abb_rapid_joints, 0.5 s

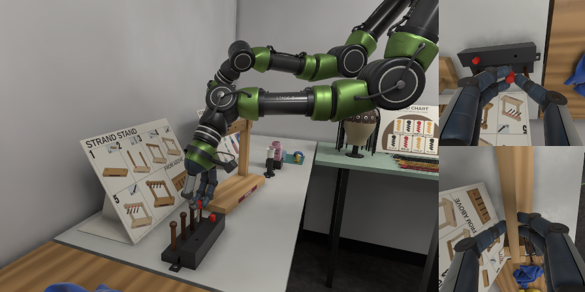R joints -31 32 65 -27 -67 -136, 650 61 267, 0 0 -100, -99 17 0, 10, tips 0 -13 144, 12 14 146, -12 14 146. L joints 12 15 72 -34 -68 -104, 582 372 146, 10 -7 -99, 21 98 -5, 4, tips 0 11 145, 12 -11 146, -12 -9 146. Torso joints 820. Base. Camera 328 928 442, 33 -91 -25, -94 -35 3
T_ROB_R: MoveAbsJ [-30.5,32.4,64.9,-27.0,-66.9,-135.9], vmax, fine, tool0;
T_ROB_R: g_MoveTo 9.7;
T_ROB_R: Set_thumb [0.0,-13.2,144.3];
T_ROB_R: Set_index [11.5,13.6,146.1];
T_ROB_R: Set_middle [-11.5,13.6,146.1];
T_ROB_L: MoveAbsJ [11.8,14.7,72.2,-33.9,-68.1,-103.9], vmax, fine, tool0;
T_ROB_L: g_MoveTo 4.4;
T_ROB_L: Set_thumb [0.0,11.5,144.8];
T_ROB_L: Set_index [11.5,-10.9,146.2];
T_ROB_L: Set_middle [-11.5,-9.1,145.9];
Set_torso [819.8];
Set_base [0.0,0.0,0.0];

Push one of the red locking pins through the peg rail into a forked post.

T_ROB_R: MoveAbsJ [-30.5,32.3,64.9,-27.1,-66.8,-135.8], vmax, fine, tool0;
T_ROB_R: g_MoveTo 0.0;
T_ROB_R: Set_thumb [0.0,9.6,132.1];
T_ROB_R: Set_index [11.5,-4.9,137.6];
T_ROB_R: Set_middle [-11.5,-4.9,137.6];
T_ROB_L: MoveAbsJ [16.7,11.2,79.1,-9.4,-80.1,-88.2], vmax, fine, tool0;
T_ROB_L: g_MoveTo 0.0;
T_ROB_L: Set_thumb [0.0,3.4,141.8];
T_ROB_L: Set_index [11.5,-3.9,143.2];
T_ROB_L: Set_middle [-11.5,-4.1,143.9];
Set_base [0.0,0.1,0.0];
